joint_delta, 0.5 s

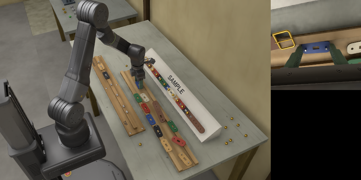R joints -33 45 93 0 42 38, 497 203 23, 0 0 -100, -9 -100 0, 64. Torso joints 477. Base. Camera 83 -791 1020, 26 67 -70, 91 -41 -5

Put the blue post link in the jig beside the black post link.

R501499499500503499478 B500500500
